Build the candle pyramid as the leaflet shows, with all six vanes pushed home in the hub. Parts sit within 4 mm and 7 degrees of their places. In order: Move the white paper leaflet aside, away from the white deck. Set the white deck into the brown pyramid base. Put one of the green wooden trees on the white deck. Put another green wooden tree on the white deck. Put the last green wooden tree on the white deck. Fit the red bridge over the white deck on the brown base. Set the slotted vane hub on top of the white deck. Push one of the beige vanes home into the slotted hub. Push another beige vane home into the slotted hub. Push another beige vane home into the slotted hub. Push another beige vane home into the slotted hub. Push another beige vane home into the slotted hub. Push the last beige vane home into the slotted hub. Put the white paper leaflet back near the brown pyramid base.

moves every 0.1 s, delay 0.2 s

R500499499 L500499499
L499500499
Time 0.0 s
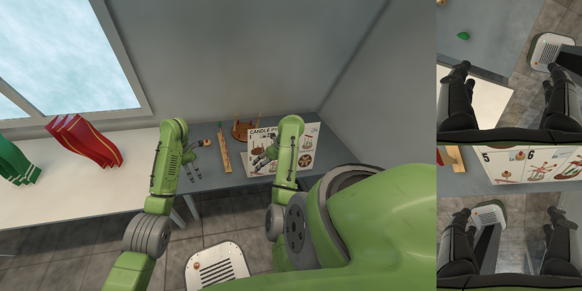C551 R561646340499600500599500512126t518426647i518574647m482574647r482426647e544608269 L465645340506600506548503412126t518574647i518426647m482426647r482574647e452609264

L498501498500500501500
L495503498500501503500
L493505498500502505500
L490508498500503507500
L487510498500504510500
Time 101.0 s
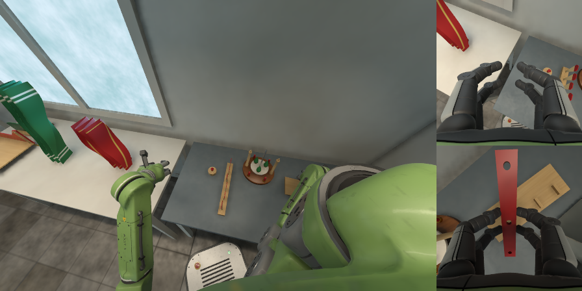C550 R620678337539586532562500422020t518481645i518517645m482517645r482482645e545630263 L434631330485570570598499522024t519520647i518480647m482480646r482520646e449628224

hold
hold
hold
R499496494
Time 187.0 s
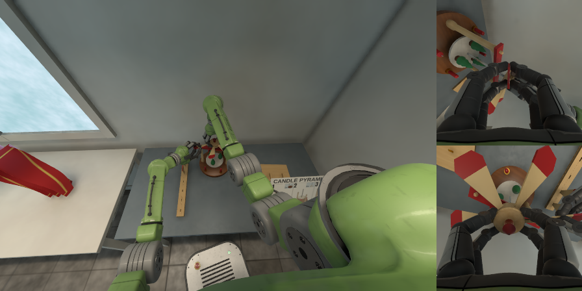C551 R493653383499600501407500463034t518474645i518524645m482525646r482476646e521606311 L469653373553538576489414550000t519506646i518493646m482493646r482507646e445628249

R500499498i503466484m503466486r503535483
Ri503466484m503466486r503535483
Ri503467484m503467486r503535483 L498499498
Ri503467484m503467486r503535483 L495499496
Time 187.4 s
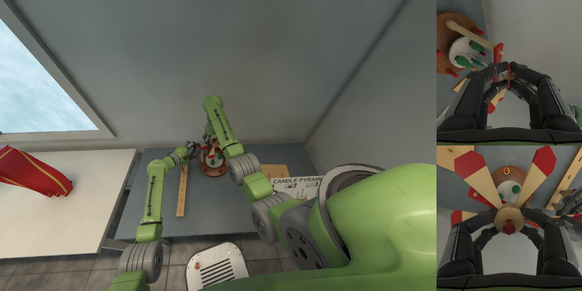C551 R493653383499600501407500463034t518474645i518524645m482525646r482476646e520606311 L469653373553538576489414550000t519506646i518493646m482493646r482507646e445628249

Ri503467484m503467486r503534483 L493498496
Ri503467484m503467486r503534483 L495498497
Ri503467484m503467486r503534483 L497498498
Ri503467484m503467486r503534483
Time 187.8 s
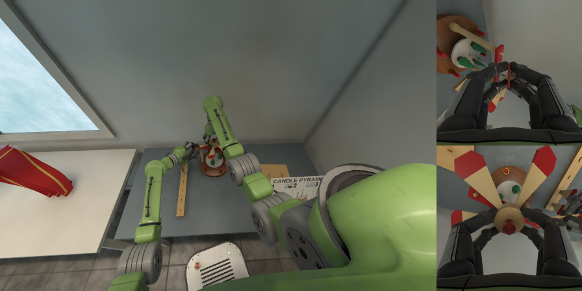C551 R493653383499600501407500463034t518474645i518524645m482525646r482476646e520606311 L467653372553538576489414550000t519506646i518493646m482493646r482507646e445628248

Ri503467484m503467486r503534483
Ri503467484m503467486r503534483 L500500499
Ri503467484m503467486r503534483
Ri503467484m503467486r503534483
Ri503467484m503467486r503534483
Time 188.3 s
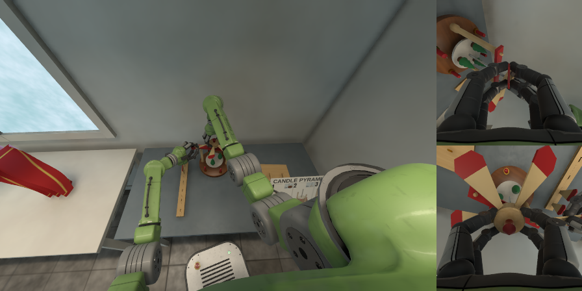C551 R493653383499600501407500463034t518474645i518524645m482525646r482476646e520606311 L466653372553538576489414550000t519506646i518493646m482493646r482507646e444628248

Ri503467484m503467486r503534483
Ri503467484m503467486r503534483
Ri503467484m503467486r503534483 L501499498
Ri503467484m503467486r503534483 L504499498
Ri503467484m503467486r503534483 L506499498
Ri503467484m503467486r503534483 L506499500
Ri503467484m503467486r503534483 L505500500
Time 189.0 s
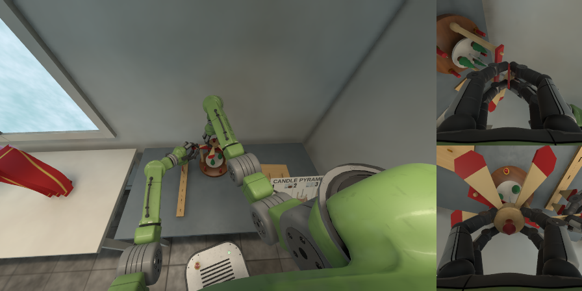C551 R493653383499600501407500463034t518474645i518524645m482525646r482476646e520606311 L467653372553538576489414550000t519506646i518493646m482493646r482507646e445628248

Ri503467484m503467486r503534483 L505500500
Ri503467484m503467486r503534483 L504500500
Ri503467484m503467486r503534483 L503499501
Ri503467484m503467486r503535483 L504499501
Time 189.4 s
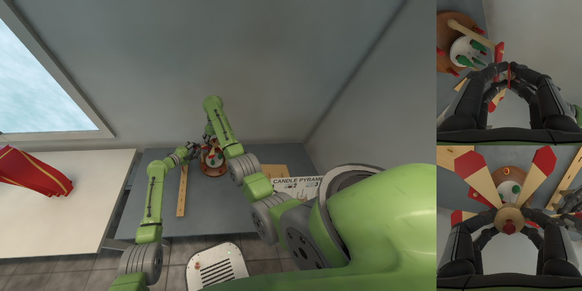C551 R493653383499600501407500463034t518474645i518524645m482525646r482476646e520606311 L469653372553538576489414550000t519506646i518493646m482493646r482507646e445628248

Ri503467484m503467486r503535483 L505500501
Ri503467484m503467486r503535483 L507500501
R500499499i503467484m503467486r503535483 L500499499
Ri503467485m503467487r503535483
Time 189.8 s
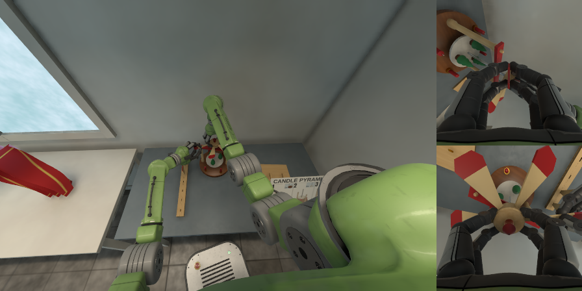C551 R493653383500600502407500463034t518474646i518524645m482525646r482475646e521606311 L470653373553538576489414550000t519506646i518493646m482494646r482507646e446628248

R500499498500500500500i503466484m503467486r503535483
Ri503466484m503467486r503535483 L501499499
Ri503467484m503467486r503535483
Ri503467484m503467486r503535483
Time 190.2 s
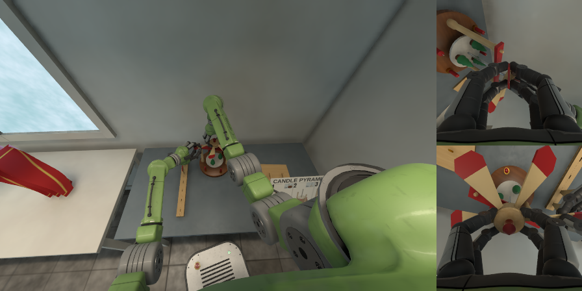C551 R493653383500600501407500463034t518474646i518524645m482525646r482476646e521606311 L469653373553538576489414550000t519506646i518493646m482493646r482507646e445628248

Ri503467484m503467486r503535483 L499499499
Ri503467484m503467486r503535483 L496499497
Ri503467484m503467486r503535483 L494498497
Ri503467484m503467486r503535483 L495498497
Ri503467484m503467486r503535483 L497499497
Ri503467484m503467486r503535483
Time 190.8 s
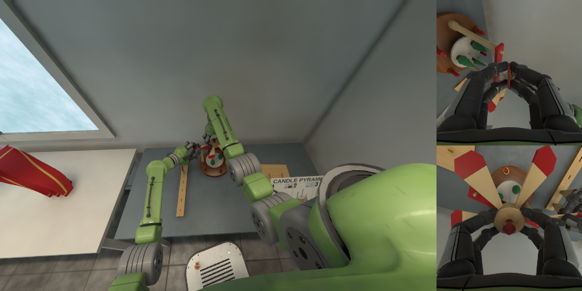C551 R493653383500600501407500463034t518474645i518524645m482525646r482476646e520606311 L468653372553538576489414550000t519506646i518493646m482493646r482507646e445628248

R501499499i503467484m503467486r503535483
Ri503467484m503467486r503535483
Ri503467484m503467486r503535483
Ri503467484m503467486r503535483
Ri503467484m503467486r503535483
Ri503467484m503467486r503535483
Ri503467484m503467486r503535483
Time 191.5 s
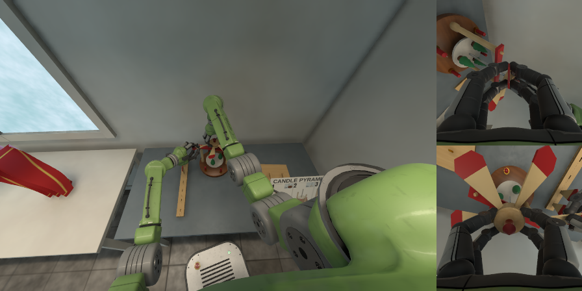C551 R493653383500600501407500463034t518474645i518524645m482525646r482476646e521606311 L467653372553538576489414550000t519506646i518493646m482493646r482507646e445628247

Ri503467484m503467486r503535483 L501499500
Ri503467484m503467486r503535483 L501500501
Ri503467484m503467486r503535483 L502500502
Ri503467484m503467486r503535483 L504499502
Ri503467484m503467486r503535483 L504499501
Ri503467484m503467486r503535483 L504499500
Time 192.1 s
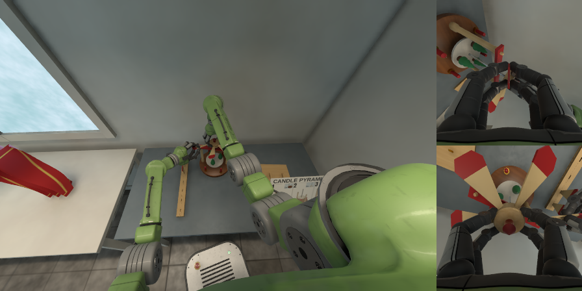C551 R493653383500600501407500463034t518474645i518524645m482525646r482476646e521606311 L468653373553538576489414550000t519506646i518493646m482493646r482507646e445628248

Ri503467484m503467486r503535483 L503499500
Ri503467484m503467486r503535483 L503499500t499487494i501521488m501519489r501481490
Ri503467484m503467486r503535483 L503500500
Ri503467485m503467487r503535483 L504500501
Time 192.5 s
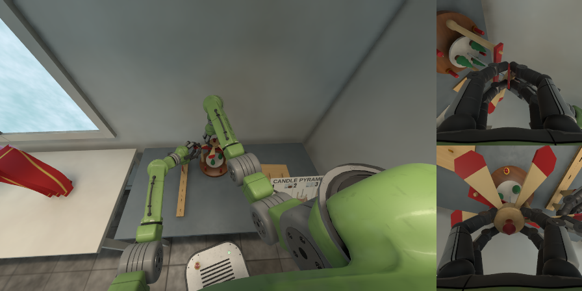C551 R493653383500600501407500463034t518474646i518524645m482525646r482476646e521606311 L469653373553538576489414550000t519506646i518493646m482493646r482507646e445628249

Ri503467485m503467487r503535483 L506500501
R500499499i503467485m503467487r503535483 L500499498
Ri503467485m503467487r503535483
Ri503467484m503467486r503535483
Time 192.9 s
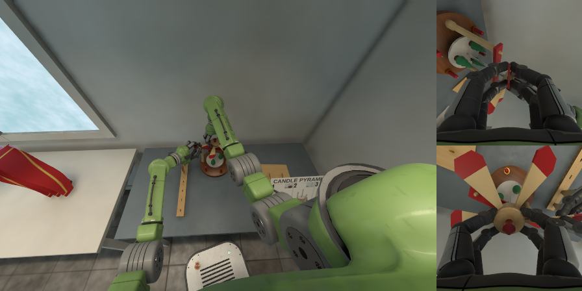C551 R494653383500600501407500463034t518474645i518524645m482525646r482476646e521606311 L470653373553538576489414550000t518506646i518493646m482493645r482506646e446628249

Ri503466484m503467486r503535483
Ri503466484m503467486r503535483
R500499498i503467484m503467486r503535483
Ri503467484m503467486r503535483
Ri503467484m503467486r503535483 L497499498
Ri503467484m503467486r503534483 L494499496
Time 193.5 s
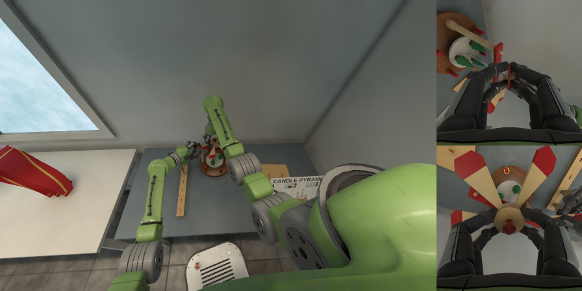C551 R493653383500600501407500463034t518474645i518524645m482525646r482476646e521606311 L470653373553538576489414550000t518506646i518493646m482493645r482506646e445628249

Ri503467484m503467486r503534483 L493499496
Ri503467484m503467486r503534483 L496498497
Ri503467484m503467486r503534483 L498498498
Ri503467484m503467486r503534483
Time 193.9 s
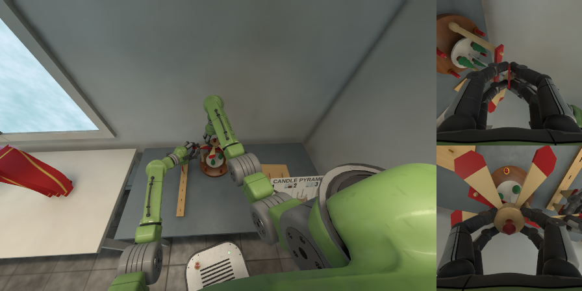C551 R493653383500600501407500463034t518474645i518524645m482525646r482476646e521606311 L467653373553538576489414550000t518506646i518493646m482493645r482506646e445628248

Ri503467484m503467486r503534483 L500500499
Ri503467484m503467486r503534483
Ri503467484m503467486r503534483
Ri503467484m503467486r503534483
Ri503467484m503467486r503534483
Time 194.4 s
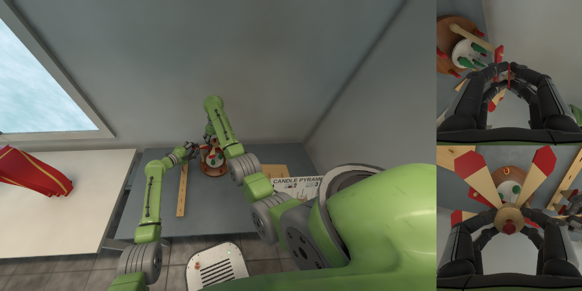C551 R493653383500600501407500463034t518474645i518524645m482525646r482476646e521606311 L467653372553538576489414550000t518506646i518493646m482493645r482506646e445628248

Ri503467484m503467486r503534483
Ri503467484m503467486r503534483
Ri503467484m503467486r503534483 L503499499
Ri503467484m503467486r503534483 L505499499
Ri503467485m503467487r503534484 L506500499
Ri503467485m503467487r503534484 L505500500
Ri503467484m503467486r503534483 L504500500
Ri503467484m503467486r503534483 L503499500
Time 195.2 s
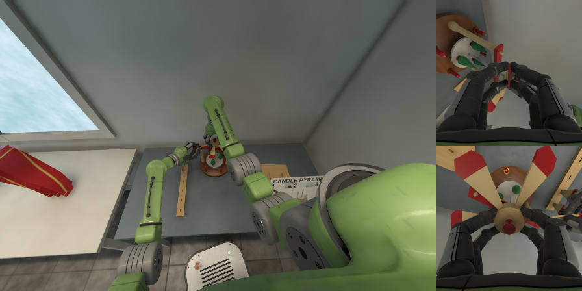C551 R493653383500600501407500463034t518474645i518524645m482525646r482476646e521606311 L469653373553537576489414550000t518506646i518493646m482493645r482506646e445628248

Ri503467485m503467487r503534484 L503500500
Ri503467485m503467487r503534484 L503500501
Ri503467485m503467487r503534484 L504499501t500486493i500520489m500519490
Rt499524491i503467485m503467487r503534484 L505499501
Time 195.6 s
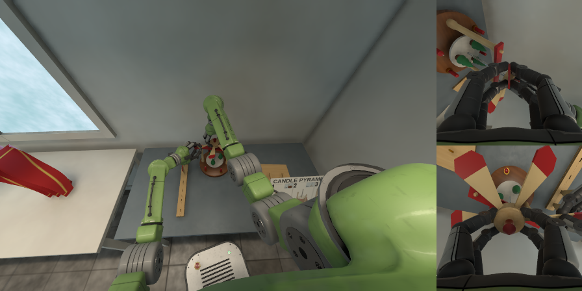C551 R493653383500600501407500463034t518474645i518524645m482525646r482476646e521606311 L470653373553538576489414550000t518506646i518493646m482493645r482506646e445628248

R501499499i503467485m503467487r503534483 L501499499
Ri503467485m503467487r503534483
Ri503467485m503467487r503534484
Ri503467485m503467487r503534484
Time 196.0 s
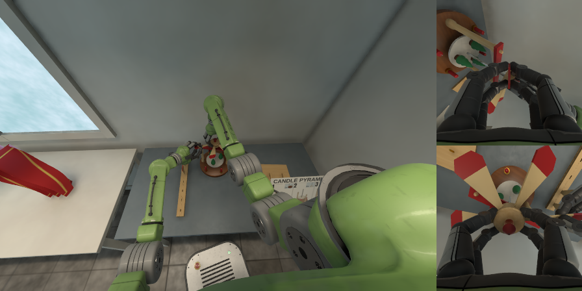C551 R494653383500600501407500463034t518474645i518524645m482525646r482476646e521606311 L470653373553538576489414550000t518506646i518493646m482493645r482506646e446628249

R500499498i503467485m503467487r503534484
Ri503467485m503467487r503534484
Ri503467485m503467487r503534484
Ri503467485m503467487r503534484
Ri503467485m503467487r503534484 L498499497
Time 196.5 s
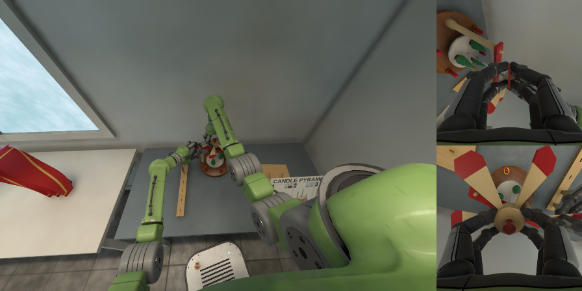C551 R494653383500600501407500463034t518474645i518524645m482525646r482476646e521606311 L470653373553538576489414550000t518506646i518493646m482493645r482506646e445628249

Ri503467485m503467487r503534484 L494498496
Ri503467485m503467487r503534484 L492498496
Ri503467485m503467487r503534484 L494499497
Ri503467485m503467487r503534484 L497500497
Ri503467485m503467487r503534484
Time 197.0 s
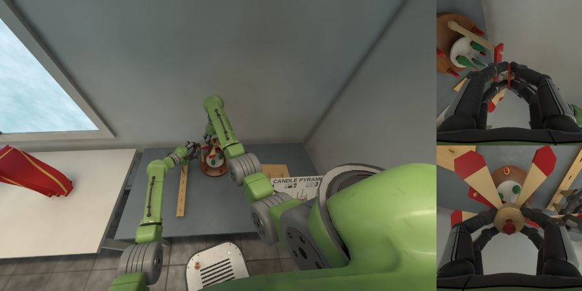C551 R494653383500600501407500463034t518474645i518525645m482525646r482476646e521606311 L468653373553538576489414550000t518506646i518493646m482493645r482506646e445628248

Ri503467485m503467487r503534484
Ri503467485m503467487r503534484
Ri503467485m503467487r503534484
Ri503467485m503467487r503534484
Ri503467485m503467487r503534484
Ri503467485m503467487r503534484
Ri503467485m503467486r503534483
Ri503467485m503467486r503534483 L502499499
Ri503467485m503467487r503534484 L503500499
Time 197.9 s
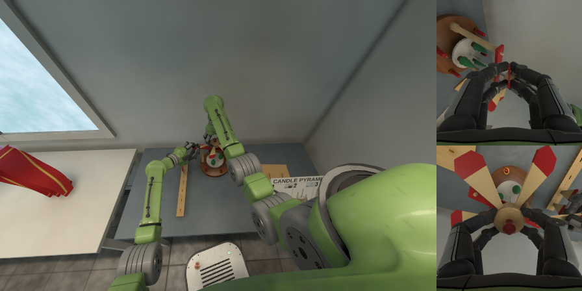C551 R494653383500600501407500463034t518474645i518525645m482525646r482476646e521606311 L468653372553538576489414550000t518506646i518493646m482493645r482506646e445628248

Ri503467485m503467487r503534484 L505501499
Ri503467485m503467486r503534483 L505501500
Ri503467485m503467486r503534483 L505500501
Ri503467485m503467486r503534483 L504499501
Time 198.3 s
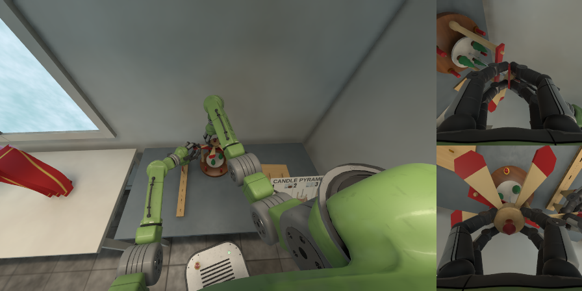C551 R494653383500600501407500463034t518474645i518525645m482525646r482476646e521606311 L469653372553538576489414550000t518506646i518493646m482493645r482506646e445628248

Ri503467485m503467487r503534484 L503499500
Ri503467485m503467487r503534484 L503500500
Ri503467485m503467486r503534483 L504500500
Ri503467485m503467486r503534483 L505500501m500518491
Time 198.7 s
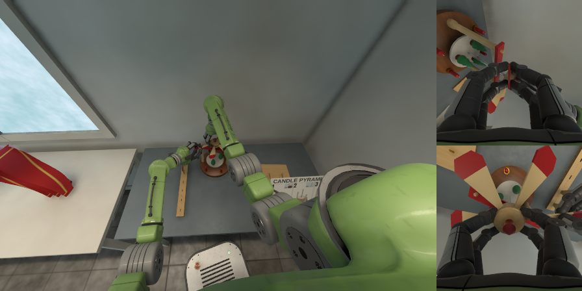C551 R494653383500600501407500463034t518474646i518524645m482525646r482476646e521606311 L470653373553538576489414550000t518506646i518493646m482493645r482506646e445628248

R500499499i503467485m503467486r503535483 L500499499
Ri503467484m503467486r503535483
Ri503467484m503467486r503534483
Ri503467484m503467486r503534483
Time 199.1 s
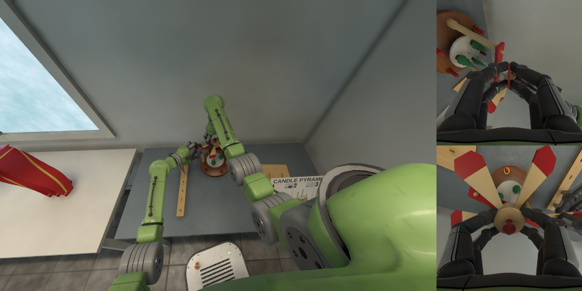C551 R494653383500600501407500463034t518474645i518524645m482525646r482476646e521606311 L471653373553537576489414550000t518506646i518493646m482493646r482506645e446628248

Ri503467485m503467486r503534483
Ri503467485m503467486r503534483
Ri503467484m503467486r503535483
Ri503467484m503467486r503535483 L497499497
Ri503467484m503467486r503535483 L494498496
Ri503467484m503467486r503535483 L494498496
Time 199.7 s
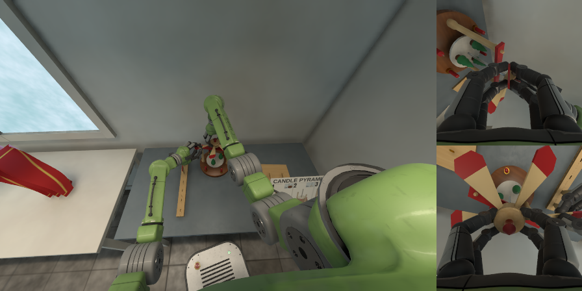C551 R494653383500600501407500463034t518474645i518524645m482525646r482476646e521606311 L471653373553538576489414550000t518506646i518493646m482493646r482506645e446628248

Ri503467484m503467486r503535483 L495499497
Ri503467484m503467486r503535483
Ri503467484m503467486r503535483 Lt501485493
Ri503467484m503467486r503535483
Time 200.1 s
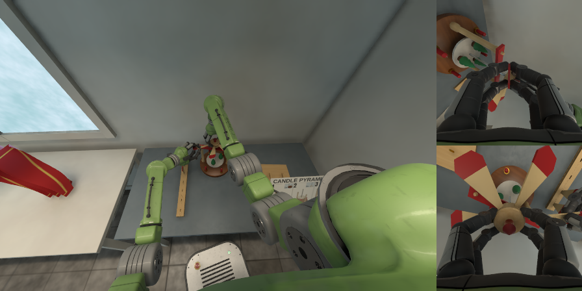C551 R494653383500600501407500463034t518474645i518524645m482525646r482476646e521606311 L468653372553538576489414550000t518506646i518493646m482493646r482506645e445628248

Ri503467485m503467486r503535483
Ri503467485m503467486r503535483
Ri503467484m503467486r503535483
Ri503467484m503467486r503535483
Ri503467484m503467486r503534483
Ri503467485m503467486r503535483
Ri503467485m503467486r503535483 L501499500
Ri503467484m503467486r503535483 L502499501
Ri503467484m503467486r503535483 L503499502
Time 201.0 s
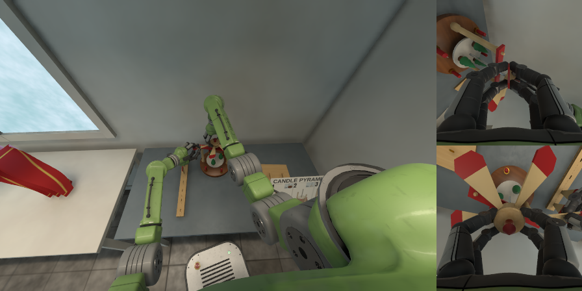C551 R494653383500600501407500463034t518474645i518524645m482525646r482476646e521606311 L468653372553538576489414550000t519506646i518492646m482493646r482506645e445628248

Ri503467485m503467486r503534483 L503499501
Ri503467485m503467486r503535483 L503499501
Ri503467485m503467486r503535483 L503499500
Ri503467484m503467486r503535483 L503499500
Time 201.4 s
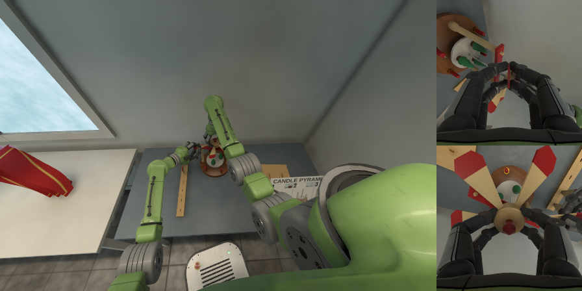C551 R494653383500600501407500463034t518474645i518524645m482525646r482476646e521606311 L469653373553538576489414550000t519506646i518492646m482493646r482506645e445628248

Ri503467485m503467486r503534483 L503500500
Ri503467485m503467486r503534483 L504500501
Ri503467485m503467486r503534483 L504500500
Ri503467484m503467486r503534483 L505499500
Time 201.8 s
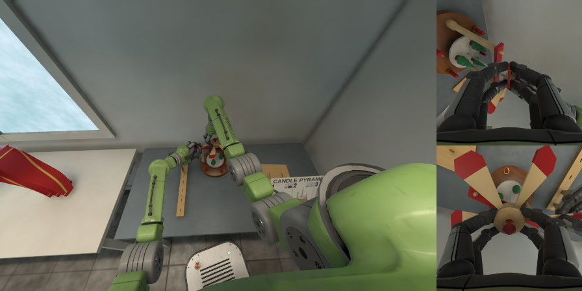C551 R494653383500600501407500463034t518474645i518524645m482525646r482476646e521606311 L471653374553538576489414550000t519506646i518492646m482493646r482506645e445628249

Ri503467484m503467486r503534483 L505499501
Ri503467485m503467486r503534483 L505499501
Ri503467485m503467486r503535483 L505500501
Ri503467485m503467486r503535483
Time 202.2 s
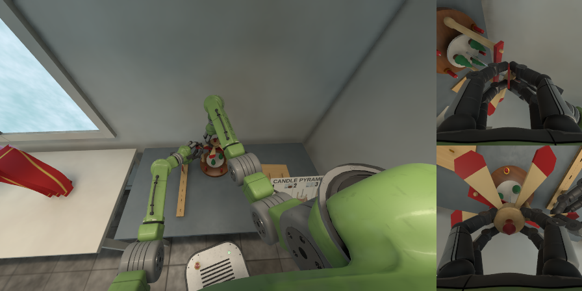C551 R494653383500600501407500463034t518474645i518524645m482525646r482476646e521606311 L472653374553538576489414550000t519506646i518492646m482493646r482506645e446628249

Ri503467484m503467486r503535483
R500499498i503467485m503467486r503535483
Ri503467485m503467486r503535483
Ri503467485m503467486r503535483
Ri503467485m503467486r503535483
Ri503467485m503467486r503535483 L502499499
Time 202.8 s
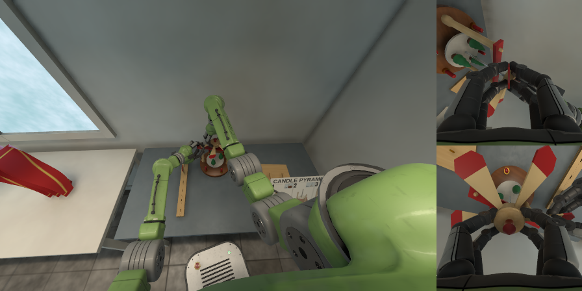C551 R494653383500600501407500463034t518474645i518524645m482525646r482476646e521606311 L473654375553538576489414550000t519506646i518492646m482493646r482506645e446628250

Ri503467485m503467486r503535483 L503499500
Ri503467485m503467486r503535483
Ri503467485m503467486r503535483
Ri503467485m503467486r503535483
Ri503467485m503467486r503535483 Lt499485492i500521489r500482491
Ri503467485m503467486r503535483 Lt499488494i500517492m500515493r500486493
Ri503467485m503467486r503535483 Lt500495498i500507497m500506498r500494498
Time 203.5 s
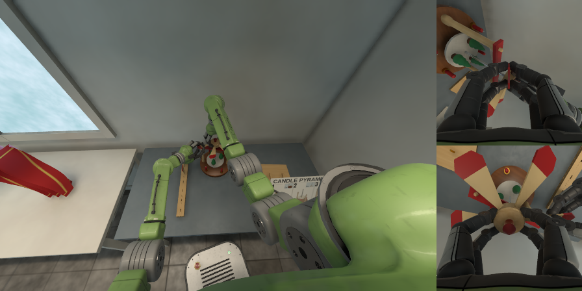C551 R494653383500600502407500463034t518474646i518524645m482525646r482476646e521606311 L474654375553538576489414550000t518506646i518492646m482493646r482506646e446628250

Ri503467485m503467486r503535483 Lt501500500i500499500m500499500r500501500
Ri503467485m503467486r503535483 Lt501501500i500499500m500499500r500501500
Ri503467485m503467486r503535483 Lt500502500i500499500m500499500r500502500
Ri503467484m503467486r503535483 Lt500503500i500499500m500498500r500502500
Ri503467484m503467486r503535483 L500500499t500506500i500495500m500495500r500505500
Ri503467485m503467486r503534483 Lt500507500i500494500m500493500r500506500
